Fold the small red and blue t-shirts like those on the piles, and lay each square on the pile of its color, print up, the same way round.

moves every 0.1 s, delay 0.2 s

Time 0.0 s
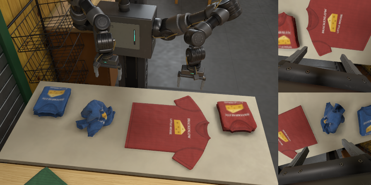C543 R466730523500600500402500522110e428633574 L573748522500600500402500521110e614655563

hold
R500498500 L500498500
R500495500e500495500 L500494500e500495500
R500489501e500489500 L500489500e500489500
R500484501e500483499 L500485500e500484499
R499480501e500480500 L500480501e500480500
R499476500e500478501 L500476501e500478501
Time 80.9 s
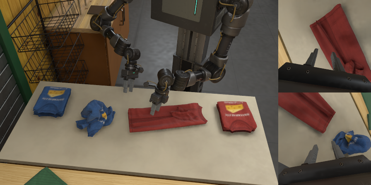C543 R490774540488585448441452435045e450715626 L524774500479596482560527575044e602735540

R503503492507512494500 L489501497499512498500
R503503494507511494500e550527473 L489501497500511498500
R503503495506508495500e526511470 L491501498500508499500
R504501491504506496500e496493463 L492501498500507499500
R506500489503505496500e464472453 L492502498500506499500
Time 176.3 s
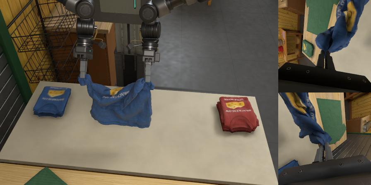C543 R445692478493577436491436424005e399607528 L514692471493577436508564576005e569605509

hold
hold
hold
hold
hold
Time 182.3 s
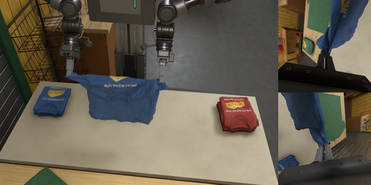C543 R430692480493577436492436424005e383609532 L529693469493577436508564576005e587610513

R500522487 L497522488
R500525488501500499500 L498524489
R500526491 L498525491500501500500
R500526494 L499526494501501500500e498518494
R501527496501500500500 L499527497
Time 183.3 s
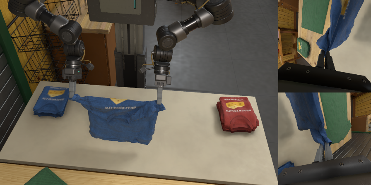C543 R430718472493579439492439422005e384631526 L527718461493579439509561578005e584630507

R501521520502500500500 L502520519501500500500e499512498
R502519521 L502520521502500500500e499511499
R503520521502500500500 L503520521e500515498
R502521520 L503521520502501499500e506525501
R502521520502500500500 L503521520e505524501
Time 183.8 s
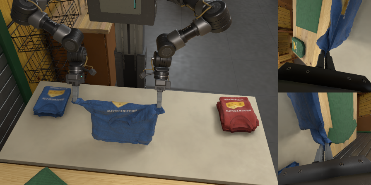C543 R431730481494581441491441420005e385639525 L528730470494581442509559580005e584638506

R502520520 L503520521501500500500
R502519521501500500500 L502518521501500500500
R502519522501500500500e507514498 L502519522502500500500
R502519522502500500500e506513497 L502519522
R503518521e506515498 L503519521501500499500
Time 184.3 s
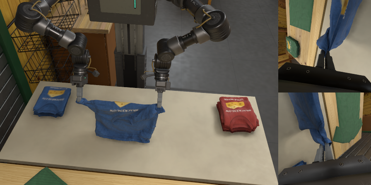C543 R433741492494582444491443418005e387647524 L529741481494582444510557582005e585648506

R503519522502501500500e507517498 L504519521502500499500
R502518522e507517498 L503518522e503522503
R502518522501500500500e506519499 L502518522501500500500e506528506
R502519522502500500500e502523502 L503518522501500500500
R502519521502500500500e499527505 L503518521502500500500
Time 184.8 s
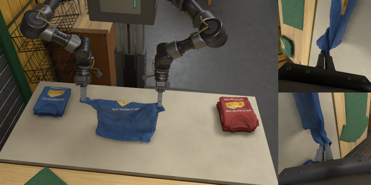C543 R434751503494584446491446417005e391656523 L531751493494584446510554583005e585659507

R502519521 L503519521
R501519521501500500500 L502519520501500499500
R502519520502500500500 L503519520502500499500
R502519520 L503520520
R502521520502500500500 L503521521501501500500e512522513
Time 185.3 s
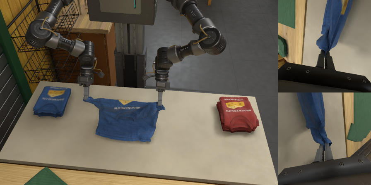C543 R435762515494585448491448415005e392669525 L532762504495585448510552585005e585670510

R502521521 L503520521501501500500e516523517
R502519520501500500500 L503519520502500500500e514520516
R501519521501500500500 L502519520502500500500e511516514
R501519521502500499500e497524511 L501518521e509513513
R502518521e493527515 L502517521501500500500e504512508
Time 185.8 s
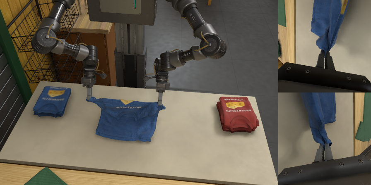C543 R436772525494587450491450414005e395680529 L534773515495587451510549586005e591681518

R502518522502500500500e497526514 L502517522502500500500e497510503
R502517523e503522512 L501516523502501500500e489508499
R503516523502500500500e506520510 L502515524e484508497
R504514524e507519510 L502514523501500500500e486513500
R504512522e507519511 L501512522501500500500e497524512
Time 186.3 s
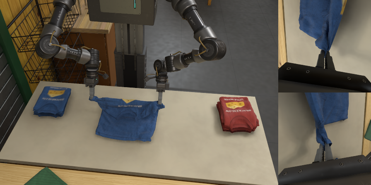C543 R438782537495588453491453412005e395693536 L535782527495588453510547588005e589687519

R504511522501500500500e506521513 L500511523501500500500e506533526
R505511524e506523515 L502511524501500500500e504538531
R505509524501500500500e502525519 L502510521500500500500e496535527
R503509521502500500500e495526524 L502509519500500500500e492529523
R501507516e492522523 L500507515e492522517
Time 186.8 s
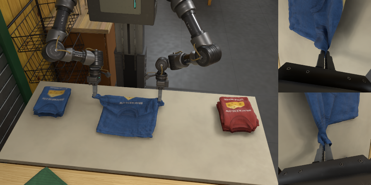C543 R440789550495589455491455411005e398704543 L536788540495590456511544589005e589703532

R501504510e493516518 L499504510e494515512
R501502506e495509511 L499502505e497509507
Re498504505 Le500503502
L501500500
L500500500501500500500
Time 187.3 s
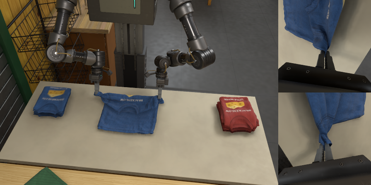C543 R441791556495590456491456411005e395712552 L536791546495590456511544589005e586710538

hold
hold
hold
hold
hold
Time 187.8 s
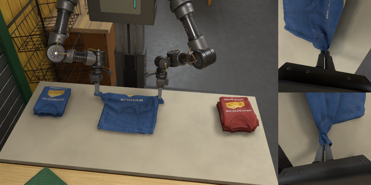C543 R441791556495590456491456411005e395712552 L536791546495590457511544589005e587710538

hold
hold
hold
R500500500500500500531 L500500500500500500531
hold
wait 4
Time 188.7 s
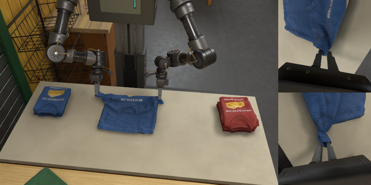C543 R441791556495590456491456411031e395712552 L536791546495590457511544589033e587709538

hold
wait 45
Re496502503
Re486504510
Re480504514
Re480502512
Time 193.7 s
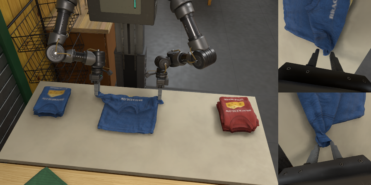C543 R441791556495590457491456411036e393713554 L536791546495590457511543589036e587710538

Re482499508
Re483497505
Re485496504 L501500500
Re487495502
Re489494500
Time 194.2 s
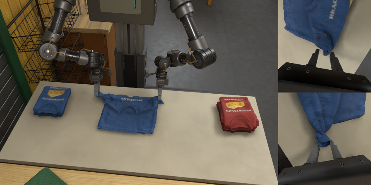C543 R441791556495590456490456411036e383713559 L536791546495590457511544589036e587710538

Re490494499
Re492495499
R500498501500500499500 L500498501
R499493503502500499500 L502493502501499499500e501504502
R499488504504501499500 L503489504503499499500e507502508
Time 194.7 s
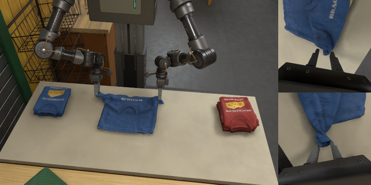C543 R441791556495590456490456411036e378711560 L536791546495590457511544589036e587710538

R498488505504501499500e476515550 L502488504503500500500e512502511
R497489503503500499500 L501490503502500500500e513503514
R500489501502500499500 L500491502502500500500e517506523
R500490501502501499500 L501492501502500500500e522508533
R500490500503501499500 L499492502502500501500e522513547
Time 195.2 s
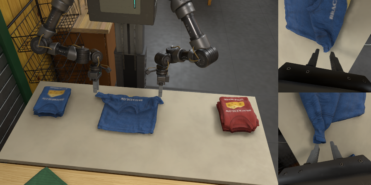C543 R440785558496593463489463408036e368718585 L536785548496592461510539592036e593711545

R499490501503500499500 L499491502502500501500e521518561
R498489501502500499500e509512543 L501490499502500500500e513510540
R500500503500499500500 L499500502499500500500e498499494 B500500499
hold
B500500500
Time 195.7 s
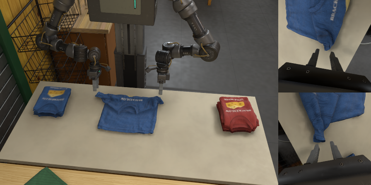C543 R440783558497594466488466407036e370723601 L536782548496593465510536593036e600716562

R498499500
L501499502
R501500502500500500500 Le502501504
L499499503
R501498503 L493498499499500501500
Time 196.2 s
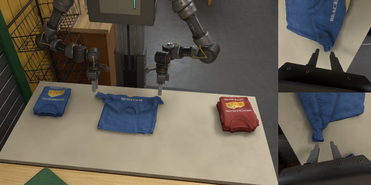C543 R439783557497594466489466407036e370724601 L536783548495593464510536593036e600716561

L483498494499501502500e495503500
L474496491499502503500e491506501
L466494487498503504500e486510500
L457492481497503505500e481512499
L452488478497502506500e478513500
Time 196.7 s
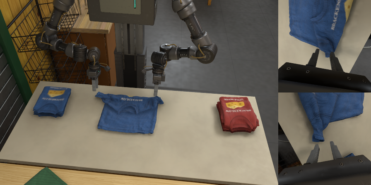C543 R439783557497594466489466407036e369723601 L526781543491592463511538592036e595719561

L449484476497502506500e475514500
L447481472496502506500e471515501
L449478470496502505500e468514502
L452475468497501504500e466514503
L458473466497499504500e465513504
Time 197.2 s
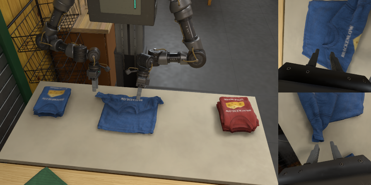C543 R439783557497594466489466407036e370723601 L499773528480589458510544589036e580726560

L464472466498498503500e464512506
L472473468499497502500e464510507
L480476467499496501500e465508506
L487479469500496501500e465507507
L495483473502495501500e467506507
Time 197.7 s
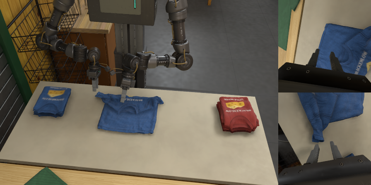C543 R439783557497594466489466407036e370723601 L481760509479587455504547588036e561732563

L500487478503495500500e469504507
L504491482503495499500e471502506
L507494486504495499500e474501507
L509498490504495499500e477501506
L509500494504496499500e480500506
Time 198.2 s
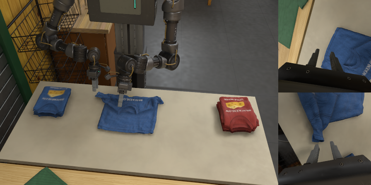C543 R439783557497594466489466407036e370723601 L481755496483590459496540591036e544735567

L509502497504497499500e484500505
L508501500503498499500e487500504
L506501500502498499500e491500503
L503500501501499500500
L501499502
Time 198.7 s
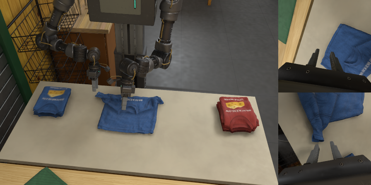C543 R439783557497594466489466407036e370723601 L486756494486593465491534594036e535735570

hold
hold
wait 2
L500498504
L499497505
L499497505
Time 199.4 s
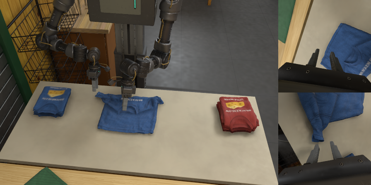C543 R439783557497594466489466407036e370723601 L486756493486593465491534594036e535735570

hold
hold
L500498502
B500500502
B500500506
B500500514
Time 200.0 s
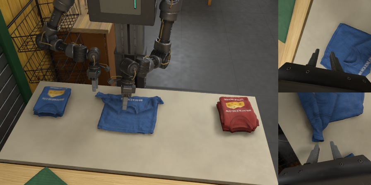C543 R439783557497594466489466407036e370724601 L486756494486593465491534594036e535735571

B500500522
B500500529
R501500498 L502501499 B500500534
R501500499 B500500540
B500500545
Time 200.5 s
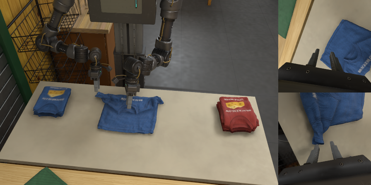C543 R444782554499594466495466406036e372724592 L495755495489593464484534593036e539735575

B500500551
L501500500 B500500556
B500500561
B500500565
R501500500 B500500569
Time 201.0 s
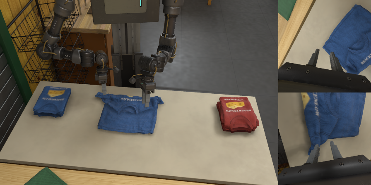C543 R458782547506594466513466407036e380724569 L519755499496593463467534588036e547735587

B500500573
B500500576
B500500578
L500500500500499500500 B500500580
B500500581
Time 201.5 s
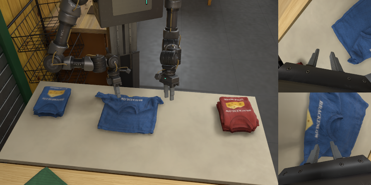C543 R479782542515594469538466414036e399724541 L551755513506593463444534576036e554735605

B500500583
L500500501 B500500584
B500500584
B500500583
B500500582
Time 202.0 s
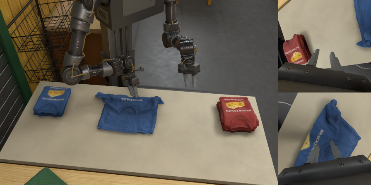C543 R504783544524594475563466430036e428724518 L581755538518593467423534554036e555735627

B500500580
B500500577
B500500574
B500500570
B500500566
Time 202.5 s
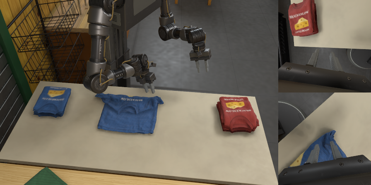C543 R526783553530594484581466453036e461724505 L602755571527593474410534528036e550735648

B500500563
B500500559
B500500553
B500500548
B500500542
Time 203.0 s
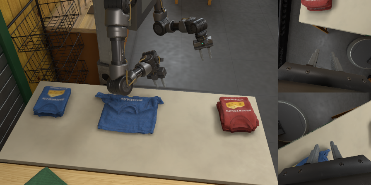C543 R541783564533594492590466474036e489724503 L610755601532593481406534505036e542735662

L500500499 B500500535
B500500529
B500500524
B500500517
R499500499 L500499499500501500500 B500500510
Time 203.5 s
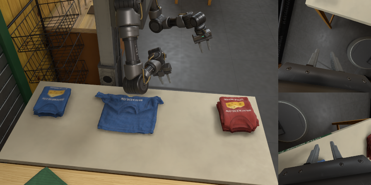C543 R549783573534594496593466487036e504724504 L612755618535593486406534492036e536735669

B501500503
B507500500
B517500499
L502502500 B529500500
B539500500
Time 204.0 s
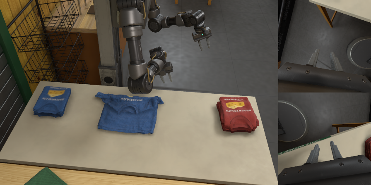C543 R551782574535594497593465490036e510724503 L613755621535593486407534490036e539735669

B548500500
B555500500
B561500500
B564500500
B565500500
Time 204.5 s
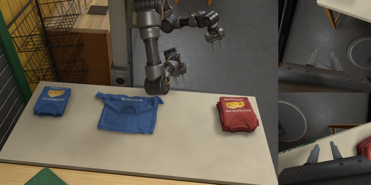C543 R576782570534594497593466490036e537724500 L639755618535593487407534490036e566735665

B564500500
B561500501
B556500501
B550500500
B540500500
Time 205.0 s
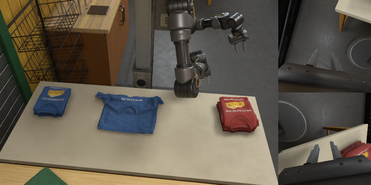C543 R611783566534594497593466490036e571724495 L674756613535593487406534490036e600735660

B530500500
B520500500
hold
B501500497
B499500492
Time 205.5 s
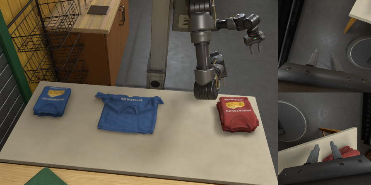C543 R629783563534594497593466490036e585724493 L691756611535593487406534490036e614735658

B500500485
B500500479
L502501499 B500500473
B500500467
B500500462
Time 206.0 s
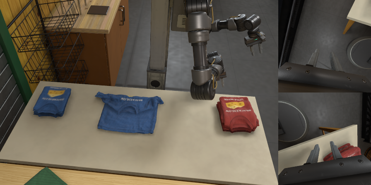C543 R626783560534594496593466485036e578724492 L690755604534593485406534495036e617735655

B500500456
B500500451
R500500499 L500500499 B500500446
B500500441
B500500437
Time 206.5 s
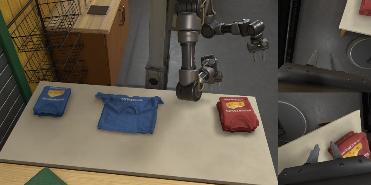C543 R617783551533594490589466470036e557723492 L688755584531593479407534510036e624735646

B500500433
B500500429
B500500426
L500500499 B500500424
B500500421
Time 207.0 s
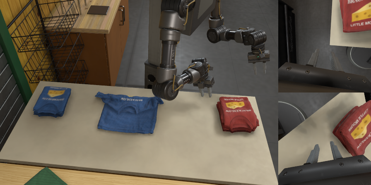C543 R600783540529594482578466448036e527723497 L677755553525593472412534534036e631735629

B500500419
B500500418
B500500417
B500500415
B500500416
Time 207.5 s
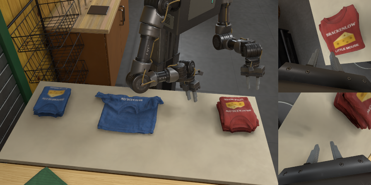C543 R577783532522594474559466427036e494723515 L654755521515593466427534559036e634735607

B500500417
B500500418
B500500419
B500500420
B500500423
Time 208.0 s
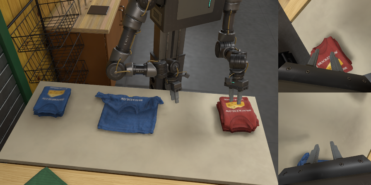C543 R552783532513594468533466412036e468723542 L622755498504593463449534579036e630735586

B500500425
B500500429
B500500432
B500500436
B500500440
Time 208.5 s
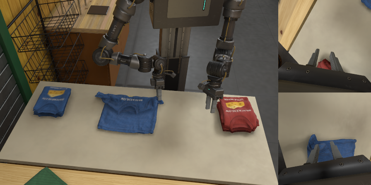C543 R530783539504594466506466406036e453723572 L588755486493593463474534590036e621735568

B500500444
L501500500 B500500450
B500500455
B500500461
B500500466
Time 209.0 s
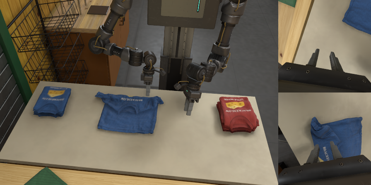C543 R516783548496594466486466407036e447723596 L561755484485593465494534594036e611735558

L501500500 B500500472
B500500477
R501500499 B500500484
L501499500 B500500490
hold
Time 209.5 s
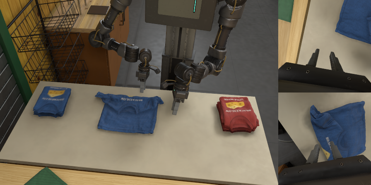C543 R509783554492594467476466409036e447723608 L547755485481593467504534594036e606735553

L501500500
hold
hold
hold
R497497495501499500500 L498501501500499501500
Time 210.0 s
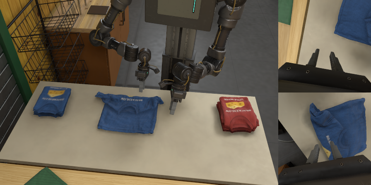C543 R509783554492594467475466410036e447724608 L546755486481593468505534594036e605735553

R493494490 L496502502499499503500
R488492487502498499500 L495503504498498504500
R483489481503497499500e567522556 L493504505498497506500
R478489480504497500500e586521540 L491505504498497507500
R475488476504497501500e586517509 L490507504498496507500
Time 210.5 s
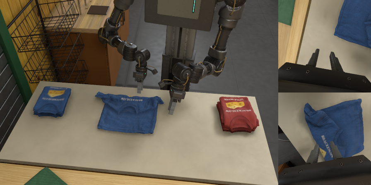C543 R504780549494595470477470408036e467731630 L543757487477591465500536593036e609735554

R473490474504497501500 L489508502498496508500
R473491472504497500500 L489509501498496508500
R472493472504497500500 L488509502498497508500
R473494473505497500500 L488509503497497508500
R474495473505497500500 L488509503498497507500
